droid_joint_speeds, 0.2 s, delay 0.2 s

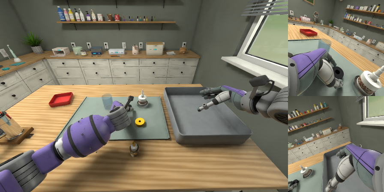R joints 63 80 -34 129 52 -45 103, 520 -228 175, 36 68 -64, 88 -47 0, 96, tips 15 -12 123, 21 106 124, 4 106 125, -12 107 122. L joints 72 30 -60 102 -3 -80 136, 640 105 30, 67 -39 -63, -50 -86 0, 34, tips 15 -13 124, 15 -80 126, 7 -44 74, -10 -40 66. Torso joints 418. Base. Head 1 35. Camera 179 1 436, 81 1 -58, 1 -100 0

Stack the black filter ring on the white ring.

[0.00, 0.00, 0.00, -0.01, 0.00, 0.00, -0.01, 0.00, 0.000, 0.000, 0.000, 0.000, 0.000, 0.000, 0.000, 0.000, 0.000, 0.000, 0.000, 0.000, 0.00, 0.00, 0.00, -0.01, 0.00, 0.00, 0.00, 0.74, 0.002, -0.005, 0.000, 0.000, 0.015, 0.000, 0.000, 0.000, 0.000, 0.000, 0.000, 0.000, 0.000, 0.000, 0.000, 0.00, 0.00, 0.00]
